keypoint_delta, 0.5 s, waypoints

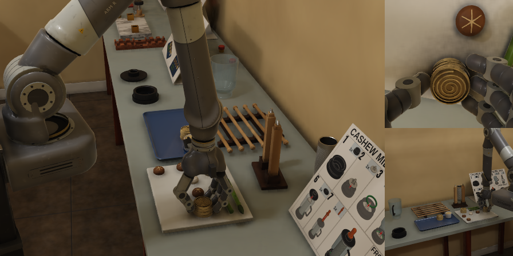R 30 824 1067, 0 100 0, 92 0 40, 48, tips 0 -35 175, 30 29 178, 0 36 178, -30 29 178. Base. Camera 1672, 0 49 87, 100 0 0

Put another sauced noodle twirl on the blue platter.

R499460509514500507486500495t500507499i500498500m500491498r500500500 B500500500
